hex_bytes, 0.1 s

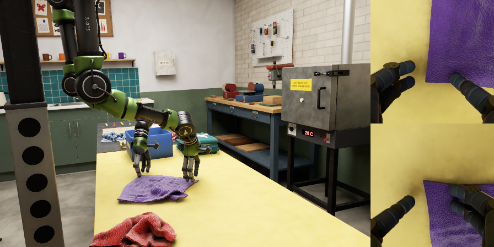R 14 400 1069, 0 100 0, -40 0 -91, 44, tips 0 -32 145, 12 30 146, -12 30 146. L -203 400 1146, 0 100 0, -26 0 -97, 44, tips 0 31 145, 12 -30 146, -12 -30 146. Base. Camera 1227, -1 17 99, 100 4 0

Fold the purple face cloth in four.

7FF801814800800800A51800800800800800800800800800800804810800800800A5D800800800800800800800800800800800800
